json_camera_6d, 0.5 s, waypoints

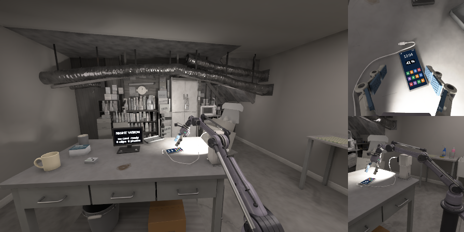R 16 223 963, -55 83 8, -7 -15 99, 94. Camera 465, 0 -99 -17
{"arm": {"position": [0.016, 0.223, 0.963], "rotation": [-0.832, -0.538, -0.140, -0.072, -0.146, 0.987], "gripper": 0.094}}

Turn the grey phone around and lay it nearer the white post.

{"arm": {"position": [0.002, 0.285, 0.991], "rotation": [-0.801, -0.541, -0.257, -0.203, -0.159, 0.966], "gripper": 0.094}}
